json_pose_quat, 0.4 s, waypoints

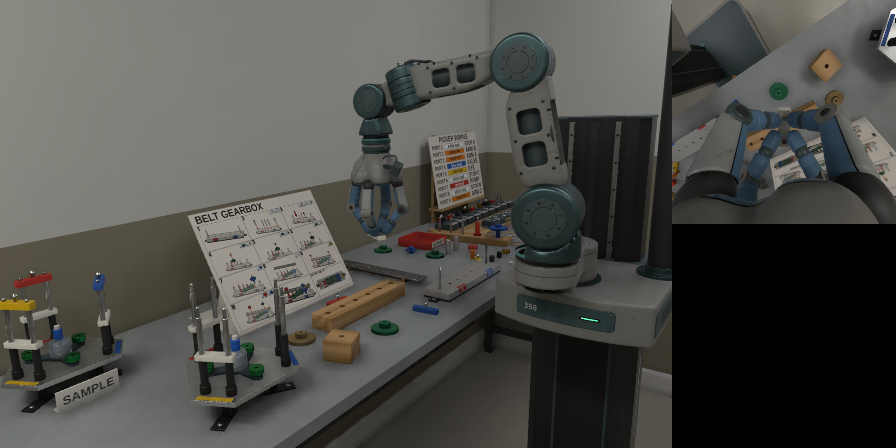R 290 -304 243, 0 0 -100, 27 -96 0, 17, tips 0 -18 154, 18 0 155, 0 18 155, -18 0 155. Base. Camera 1154 349 492, -73 -65 -22, -66 75 -4
{"arm": {"position": [0.290, -0.304, 0.243], "rotation": [0.001, 0.991, 0.135, -0.001], "gripper": 0.017, "thumb": [0.000, -0.018, 0.154], "index": [0.018, 0.000, 0.155], "middle": [0.000, 0.018, 0.155], "ring": [-0.018, 0.000, 0.155]}, "base": [0.000, 0.000, 0.000]}

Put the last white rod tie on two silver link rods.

{"arm": {"gripper": 0.002, "thumb": [0.000, 0.006, 0.139], "index": [-0.018, 0.000, 0.128], "middle": [0.000, -0.018, 0.127], "ring": [0.019, 0.000, 0.127]}, "base": [0.118, 0.000, -0.002]}
